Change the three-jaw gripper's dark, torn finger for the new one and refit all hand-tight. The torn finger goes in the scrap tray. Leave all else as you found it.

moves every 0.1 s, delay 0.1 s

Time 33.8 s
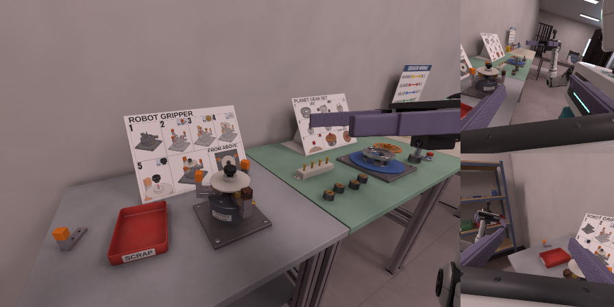C524 R535519321400507505506521597128e602587299 L449533266588507548546460421128e398595202 E465525

hold
R500497500 L500498500
R500491500e500491500 L500491500e500491500
R500483500e499483499 L500483500e500482500
R500477499e500477500 L500477500e499477500
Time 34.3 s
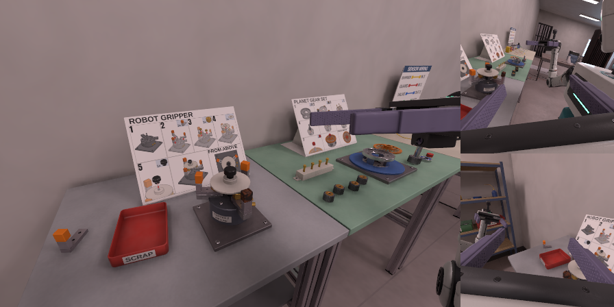C525 R535520319400507505506522597128e602590298 L449534265588507548546460421128e397598201 E465525

R500474500e502474502 L500474500e497475502
R500475500e502476502 L500475500e498477502
R500480500e500480500 L500480500e500480500
R500481500e499482499 L500481500e501481499
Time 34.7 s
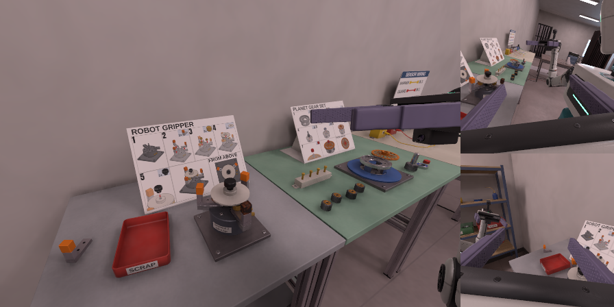C525 R536518320400507505507522597128e603587299 L449532267588507547546460421128e396596203 E465525

R500483500e498483498 L500483500e502482498
R500488500e497488497 L500488500e504487497
hold
hold
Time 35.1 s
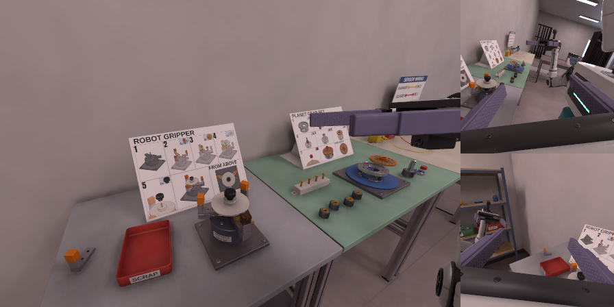C525 R532520315400507505507521597128e599589293 L446534262588507547546460421128e394597198 E465525

hold
hold
hold
R500500500 B500500498
B501500488
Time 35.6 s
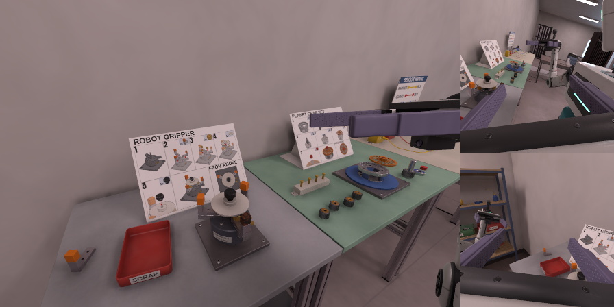C525 R532521315400507505507521597128e599589293 L446535262588507547546460421128e394598198 E465525

B503500473
R501500500 B506500457
L501500501 B507500444
R501500501 B508499436
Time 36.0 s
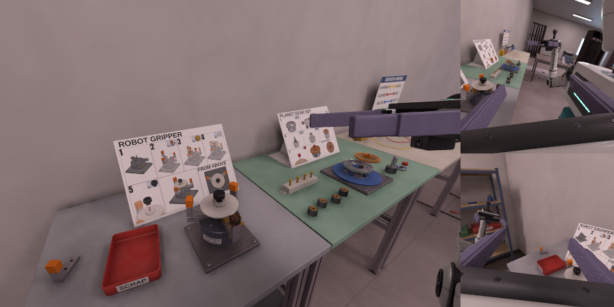C525 R537519322401507508509521597128e603587298 L450533270589507545544460420128e396596207 E465525

R501500500 B508499431
R501500500 B508499430
B508500434
B507500442
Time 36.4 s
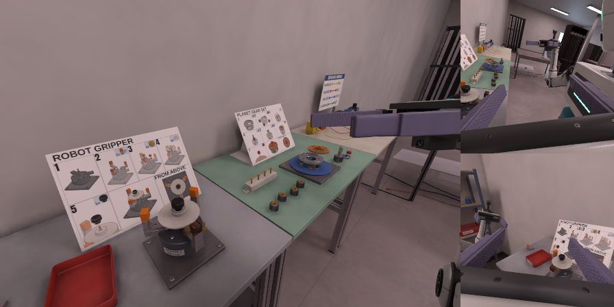C525 R539520319401507508509521597128e604588295 L451534268589507545544460420128e397597205 E465525

B506500452
R499500500 B504500465
B502500482
hold
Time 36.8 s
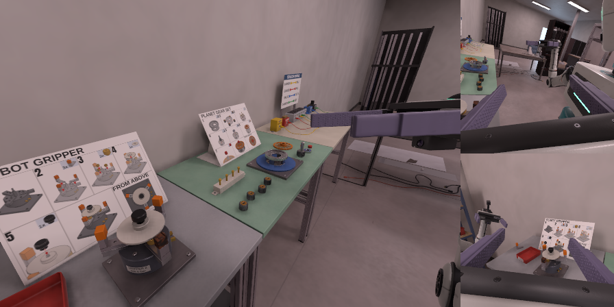C523 R537518320401507508510522597128e602586296 L449532269589507544543460419128e395595207 E465525

L499500499
R499500500
hold
hold
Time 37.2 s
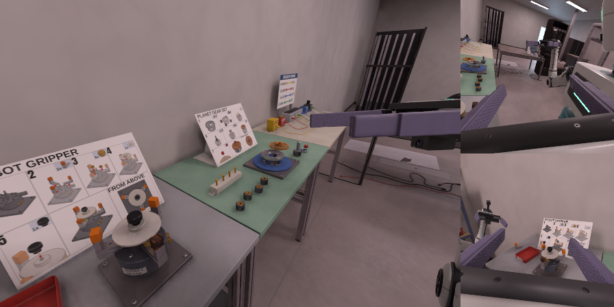C523 R535518321401507507509521597128e602586297 L448532268589507546544460420128e395595205 E465525

hold
E508505
E532517
E564535
E593550
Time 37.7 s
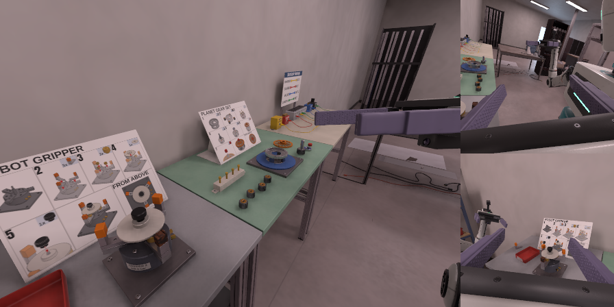C524 R537518320401507509510521597128e603586295 L449532269590507544543460419128e395595207 E467526

E606557
E599553
E573539
hold
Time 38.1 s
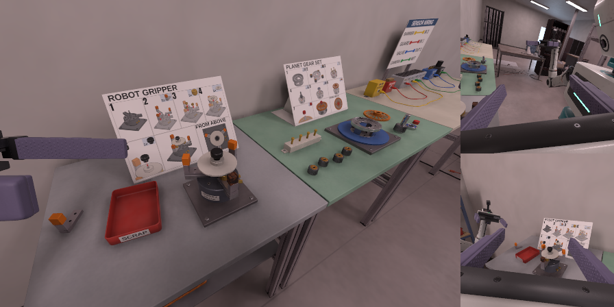C537 R570520299410507542543521588128e624588253 L470534281599507511513460409128e398597241 E491539

hold
hold
hold
hold
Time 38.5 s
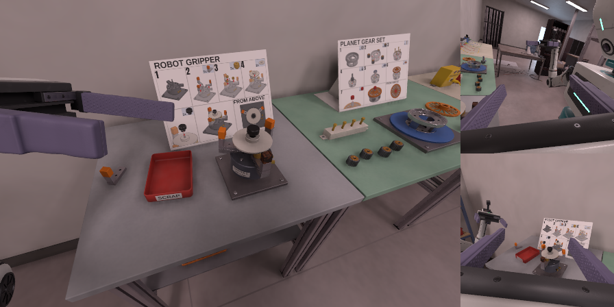C543 R583516284420507560560521577128e626584228 L481529287599507490494460409128e402592263 E499543

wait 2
Re499501505
Re497502513
Re496502519
Re495502521
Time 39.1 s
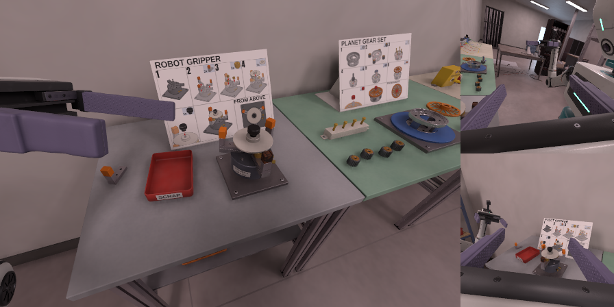C543 R583516283420507560560522577128e625584230 L482529287599507490494460409128e402592263 E499543

Re495501522
R500501501500500500460e494501521
R497505503498500501460e493504513
R493511507495500504460
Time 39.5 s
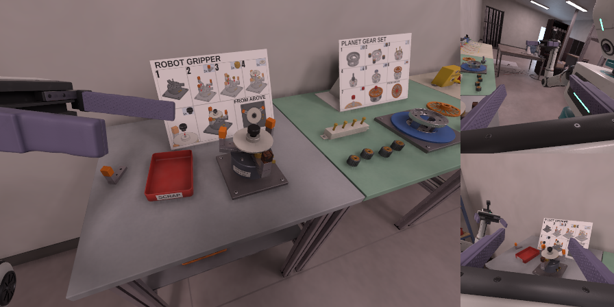C544 R583514285420507560560521577128e623583241 L482528288599507490494460409128e403591263 E499543

R487519513490501507500
R481526519485502510460
R474532526480502512460
R470535532476502514466
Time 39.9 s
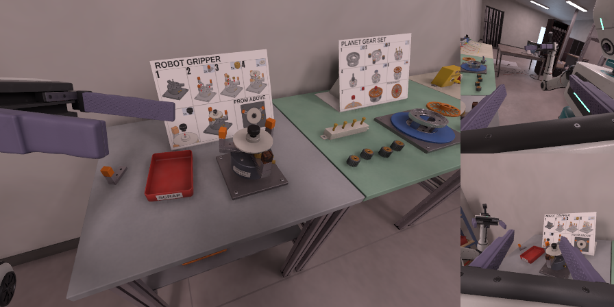C543 R578524289421507560558538572088e617592239 L482530287599507490494460409128e402592263 E499543

R467534535472504515500
R465532537469505515500
R463528538467506514500e511490500
R462524540465508512500e520478512
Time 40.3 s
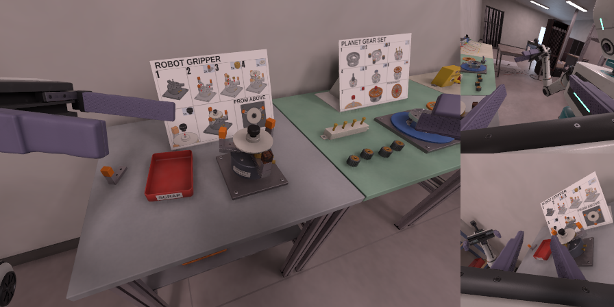C543 R563538304421515559548575546054e614597234 L482530287599507490494460409128e402592263 E499543

R464519538465510509500e523467525
R467515535467511507500e522459533
R470512532469511505500e518455538
R475510529471512503500e506460544
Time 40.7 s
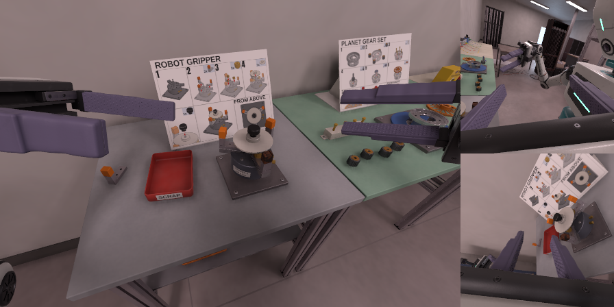C543 R547547320425534556538592495054e622584243 L482529287599507490494460409128e402592263 E499543

R478508527472513501500e489472552
R477508527472515500500e477475557
R475510529470518498500e467472560
R474511530468520495500
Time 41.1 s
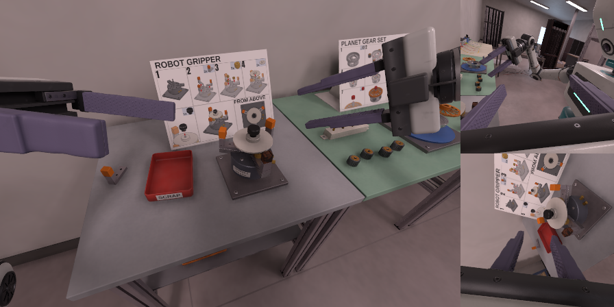C543 R537551331432553551532584456054e619570266 L482529287599507490494460409128e402592263 E499543

R473513530466523491500
R474516529466526488500e447450548
R478518525470526485500e452442535
R483518522474525484500e452443524 Le500501500
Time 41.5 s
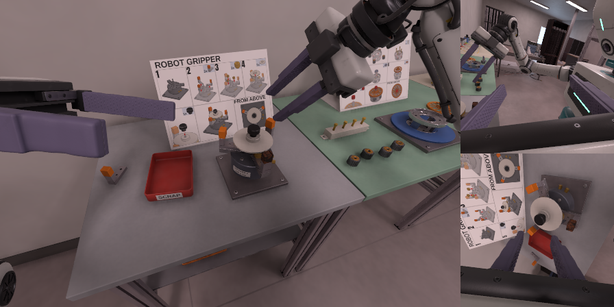C543 R524558345456584532514542410054e598552290 L482529287599507490494460409128e402592263 E499543

R487520517478524483500e449448517
R491522513481523483500e446458511
R496520509485520485500e449473506
R499515504490514488500e461484501
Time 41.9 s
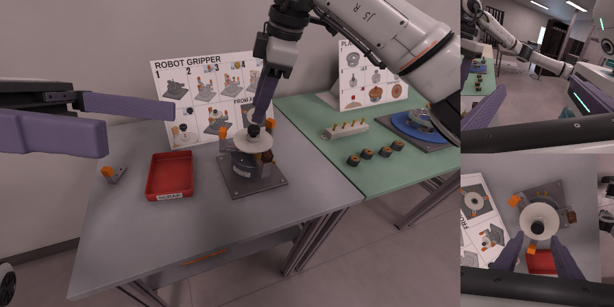C543 R517568352487599509486507401054e575531298 L482530287599507490494460409128e403592263 E499543

R501509501495508492500e478491499
R501503501
hold
hold
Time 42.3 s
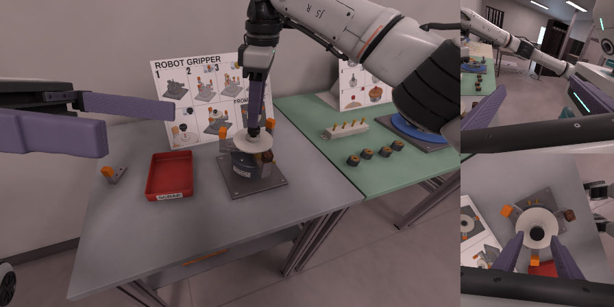C543 R517572353500600500473500404054e563526299 L482530287599507490494460409128e403592263 E499543

hold
R500507500500501500500
R500514500
R501520500500501501500
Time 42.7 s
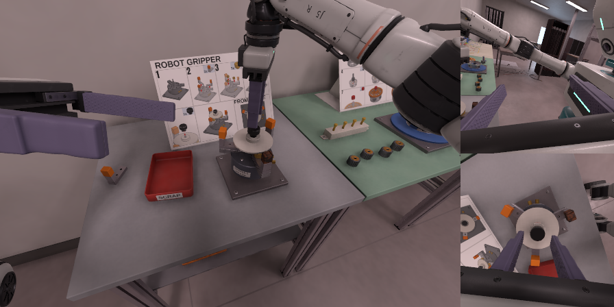C543 R517573354500600500473500404054e564527299 L482530287599507490494460409128e403592263 E499543

R501521500
R500519500500501500500
R500515500
R500508500
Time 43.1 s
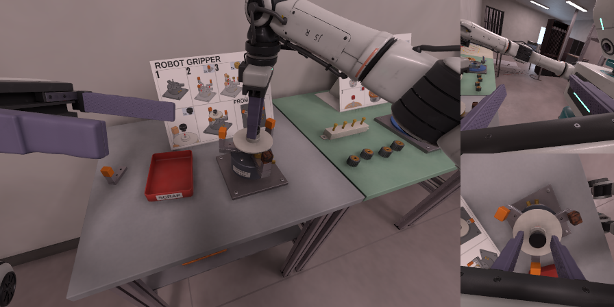C543 R517582354500600500471500404054e566532299 L482530287599507490494460409128e402592263 E499543

R500502500
hold
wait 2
R500500500500500500460
R500500500500500500460
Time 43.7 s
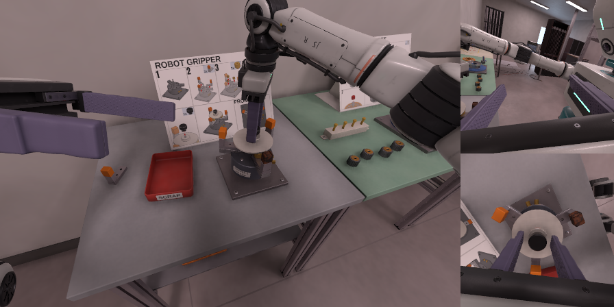C543 R517584353500600500471500404054e567533299 L482530287599507490494460409128e403592263 E499543

R500500500500500500460
R500500500500500500460
R500500501501500500467
hold
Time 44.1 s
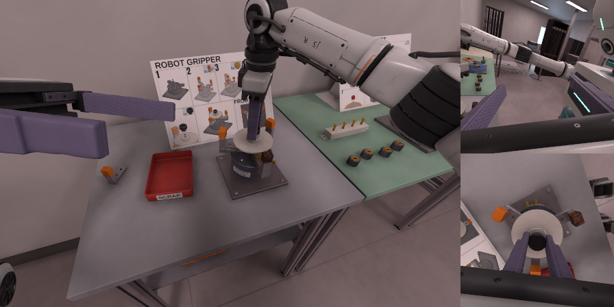C543 R517584353500600500471500404032e567533299 L482530287599507490494460409128e403592263 E499543

R500500501500496500500
R500500501500476500500
R500500501501454500500
R500500501501444500500
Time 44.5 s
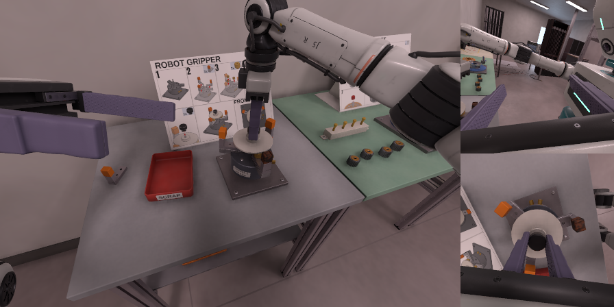C543 R517584353500600500495500400032e567533300 L482530287599507490494460409128e403592263 E499543

R500500501501443500500
R500500501501443500500
R500500501501443500500
R500500501501443500500
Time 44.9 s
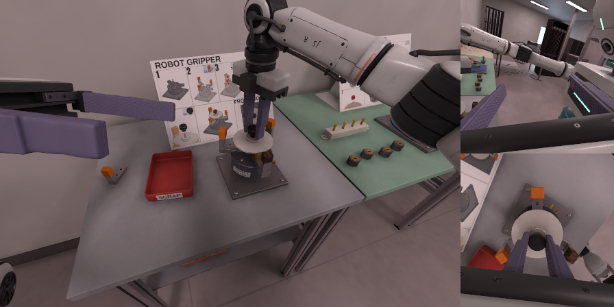C543 R517584353500600500572500431032e567532299 L482530287599507490494460409128e403592263 E499543

R500500501500443500500
R500500501500442500500
R500500501500442500500
R500500501500443500500
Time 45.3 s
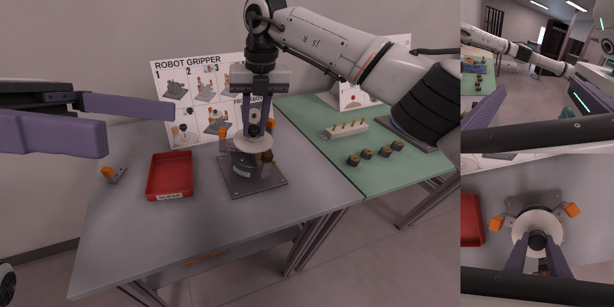C543 R517584354500600500599500510032e567532299 L482530287599507490494460409128e403592263 E499543

R500500501500443500500
R500500501500443500500
R500500501500443500500
R500500501500442500500
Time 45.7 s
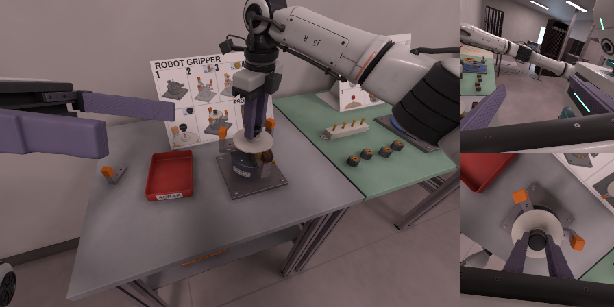C543 R517584354500600500557500582032e567532299 L482530287599507490494460409128e403592263 E499543

R500500501500442500500
R500500501500443500500
R500500501500443500500
R500500501500443500500
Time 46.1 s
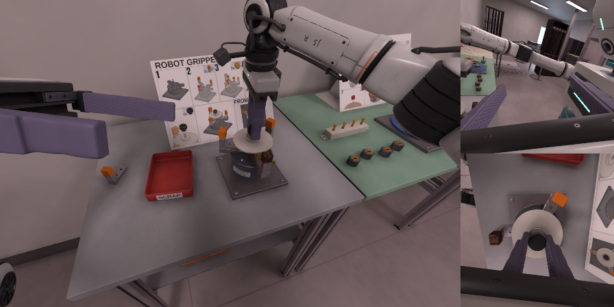C543 R517584353500600500474500597032e567531299 L482530287599507490494460409128e403592263 E499543

R500500501500443500500
R500500501500442500500
R500500501500442500500
R500500501500443500500
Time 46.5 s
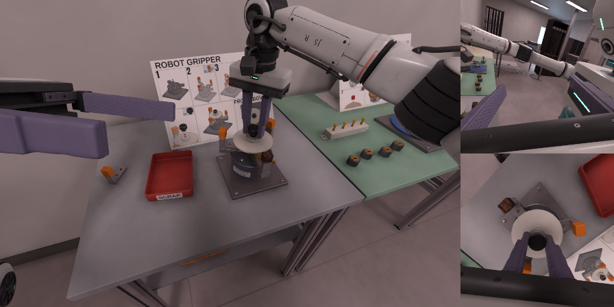C543 R517584353500600500410500543032e567531299 L482530287599507490494460409128e403592263 E499543

R500500501500447500500
R500500501500467500500
R500500501500488500500
hold
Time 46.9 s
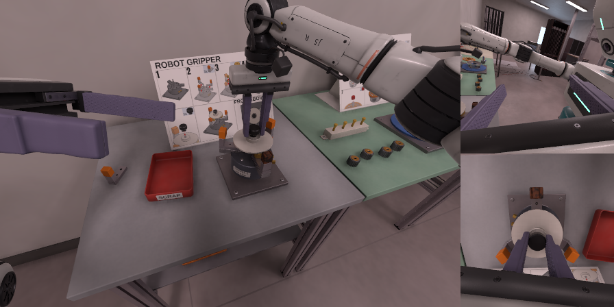C543 R517584353500600500401500483032e567531299 L482530287599507490494460409128e403592263 E499543

hold
R500500501500500500513
hold
hold
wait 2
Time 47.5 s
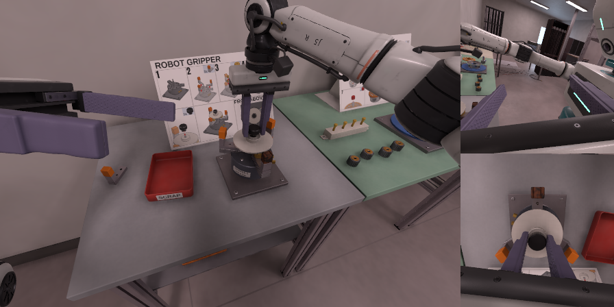C543 R517584354500600500402500482045e567531299 L482530287599507490494460409128e403592263 E499543

hold
R500500499500504500500
R500500500500524500500
R500500500500546500500
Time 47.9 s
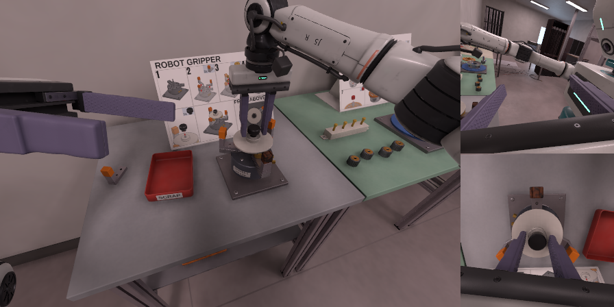C543 R517584354500600500401500489045e567531299 L482530287599507490494460409128e403592263 E499543

R500500500500555500500
R500500500500556500500
R500500500500557500500
R500500500500557500500
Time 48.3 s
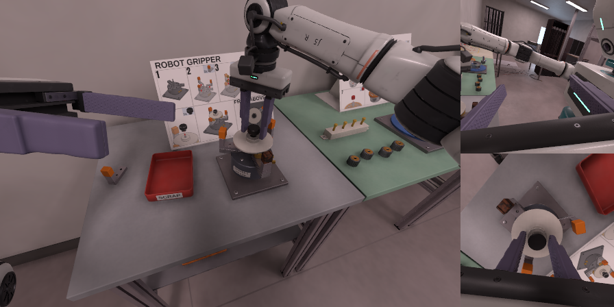C543 R517584354500600500424500565045e567531299 L482530287599507490494460409128e403592263 E499543

R500500500500557500500
R500500500500557501500
R500500500500557501500
R500500500500557500500
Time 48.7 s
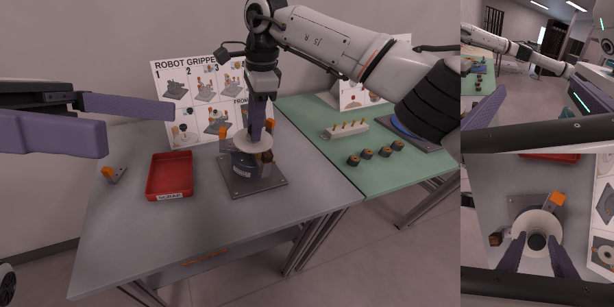C543 R517584354500600500500500600045e567531299 L482530287599507490494460409128e403592263 E499543

R500500500500556500500
R500500500500556500500e500504500
R500500500500557500500
R500501500500557500500
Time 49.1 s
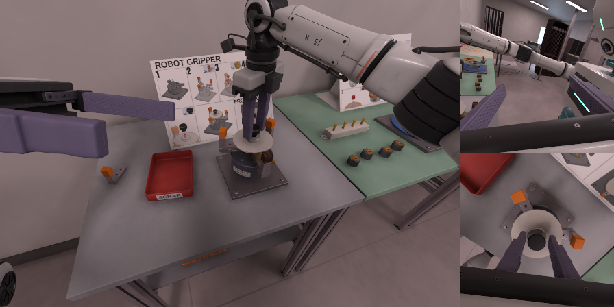C543 R517584354500600500575500566045e567531299 L482530287599507490494460409128e403592263 E499543

R500500500500557500500
R500500500500557500500
R500500500500557500500
R500500500500557500500
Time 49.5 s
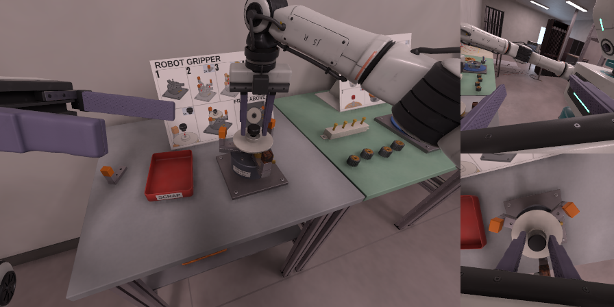C544 R517582354500600500599500487045e567530300 L482528288599507490494460409128e403591263 E499543

R500500499500556500500
R500500499500556500500
R500500500500557500500
R500500500500557500500
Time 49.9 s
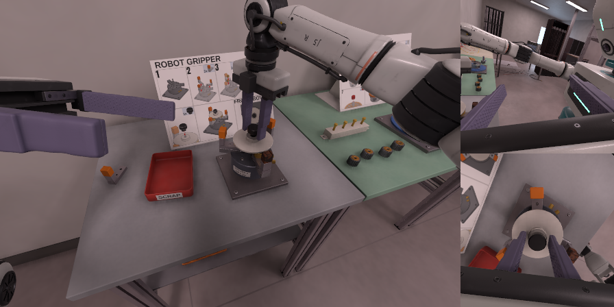C544 R517582354500600500555500417045e567530300 L482528288599507490494460409128e403591263 E499543

R500501500500557500500
R500501500500553500500
R500500500500533500500
hold
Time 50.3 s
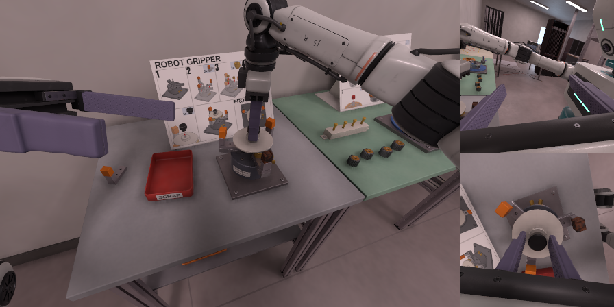C544 R517582354500600500479500402045e567531300 L482528288599507490494460409128e403591263 E499543

hold
R500500500500500500500
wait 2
R500500500500500500460
R500500500500500500460
R500500500500500500460
hold
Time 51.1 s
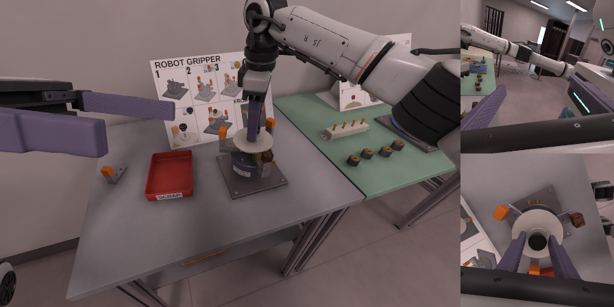C544 R517582354500600500475500403045e567531300 L482528288599507490494460409128e403591263 E499543

hold
R501500501500500500490
R501500500500496500490
R501500500500476500490
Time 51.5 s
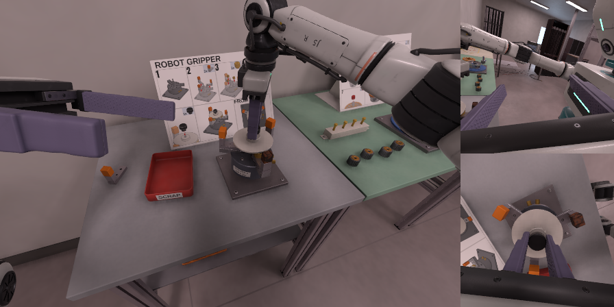C544 R517582354500600500476500403032e567531300 L482528288599507490494460409128e403591263 E499543

R500500500500454500500
R500500501500445500500
R500500501500443500500
R501500501500443500500
